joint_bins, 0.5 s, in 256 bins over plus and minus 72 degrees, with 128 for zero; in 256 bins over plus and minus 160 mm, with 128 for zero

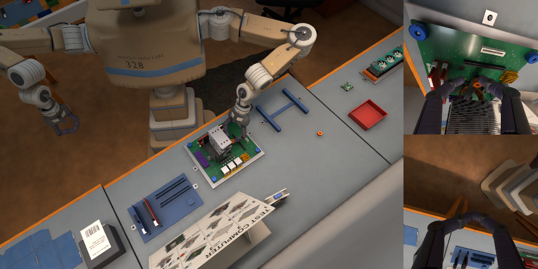R joints 141 50 -126 128 -74 25 27, 309 -329 991, 0 0 -100, -71 70 0, 0, tips 0 -4 139, 0 5 144. L joints 86 72 -96 133 -58 -16 11, 337 293 859, 30 -28 -91, 70 72 1, 25, tips 0 22 146, 0 -19 146. Torso joints 470. Base. Camera 850 220 1866, -47 -5 -88, 6 99 -8

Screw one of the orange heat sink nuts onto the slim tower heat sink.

128 128 128 129 128 128 128 0 128 118 134 128 144 139 128 125 130 115 128 135 120 42 128 128 128 128 128 128 128 128 128 128
